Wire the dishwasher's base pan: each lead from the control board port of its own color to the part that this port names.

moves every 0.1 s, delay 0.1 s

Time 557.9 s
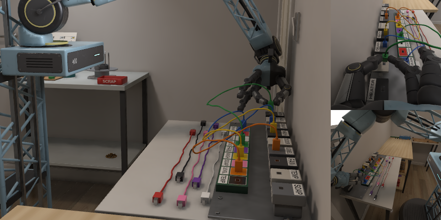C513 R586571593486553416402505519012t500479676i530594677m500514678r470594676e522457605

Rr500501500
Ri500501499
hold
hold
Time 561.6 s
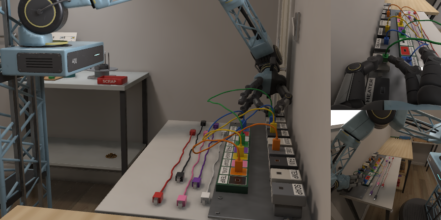C513 R587577592486550415401501517011t500480675i530595676m500515677r470595676e524464607

hold
R500504498
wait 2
Rt500509497m500485494
Rt500501500m500499500
Rt500499500m500501500
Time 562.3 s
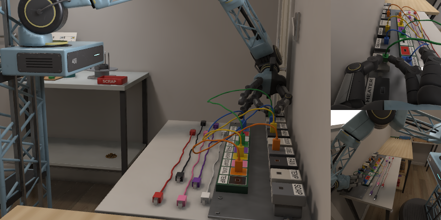C513 R587577592486550415401501517012t500480675i530595676m500515678r470595676e524464607

Rt500499500
Rt500499500
Rt500498500m500500499
Rt500496500m500502500
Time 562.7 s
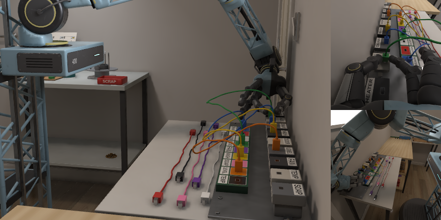C513 R587578592487550415401502516015t500479676i530595676m500517678r470595676e524464607

Rm500503500
Rt500495499m500502500
hold
R502499498500501500500
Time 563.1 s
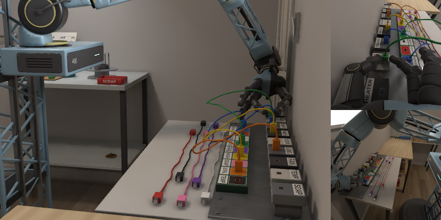C513 R587578592487550415401502516019t500477676i530595676m500519678r470595676e524464607

R503498497501500499500t500496500
R503497497501499497500t500496500
R503496496501499496500t500495500
R502497496501500497500
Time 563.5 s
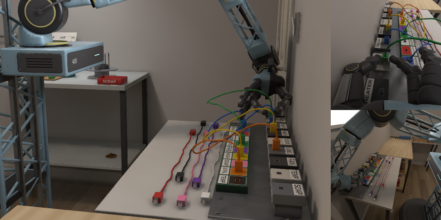C513 R587578591490551415401505514020t500476675i530595676m500519678r470595676e524462606

R502498497t500495501
Rt500496501
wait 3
Rt500501501i500529481m500498501r500530481
Rt500503501m500496501
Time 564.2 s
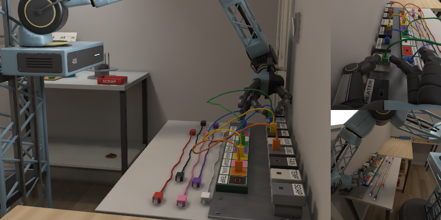C513 R586578591492552415401506513022t500474675i530595676m500519678r470595676e523460606

Rt500504500i500525483m500496500
Rt500505500m500494500
Rt500505500m500499500
Rt500505498i500500501m500491496r500500499
